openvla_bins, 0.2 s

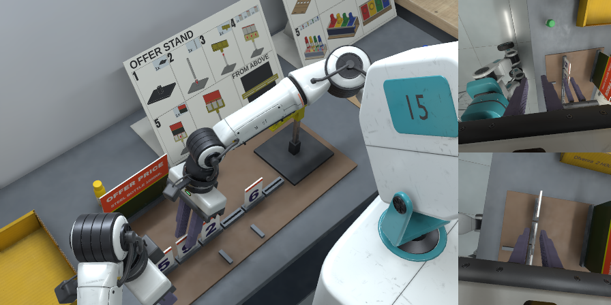R -94 184 1206, -20 74 64, -67 -58 46, 24. L -113 231 916, 19 48 86, -68 -57 46, 30. Base. Camera 1146, -1 -62 -78

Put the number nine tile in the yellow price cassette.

128 128 128 128 128 128 0 128 128 128 128 128 128 60 128 128 128
